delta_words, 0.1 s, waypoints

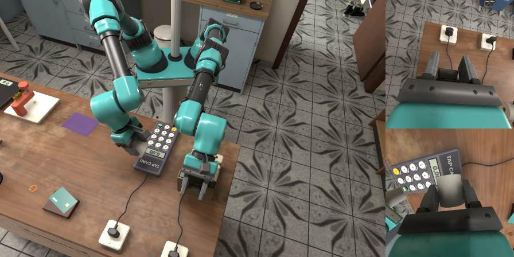R -141 738 474, 38 92 -11, -35 3 -94, 51. L 50 684 288, -24 64 -73, -95 0 31, 43. Camera 867, 6 80 60, 100 -7 0

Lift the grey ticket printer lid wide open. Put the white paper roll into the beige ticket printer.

R right 51 up 4 near 5 tipnear 5 ccw 2 tipright 11 close 10 L right 1 up 5 away 3 tipaway 0 open 19
